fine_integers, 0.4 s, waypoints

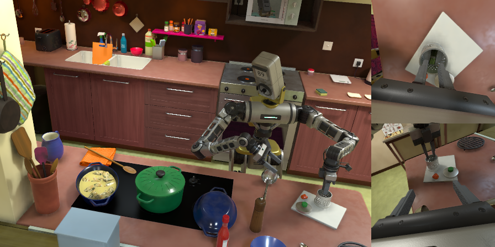R 425 -18 151, 38 80 -47, 91 -42 0, 90. L 532 206 94, 3 3 -100, 97 -23 2, 24. Base. Camera 1884 -538 1131, -89 3 -46, 0 100 6
42463,-1836,15146,-19456,-12391,-11686,9000,53207,20563,9401,-24640,-19431,-641,2447,0,0,0

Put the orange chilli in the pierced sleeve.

42456,-1841,15148,-19456,-12390,-11687,9000,51080,17783,10334,-26857,-14726,-4066,2588,8,-4,-3
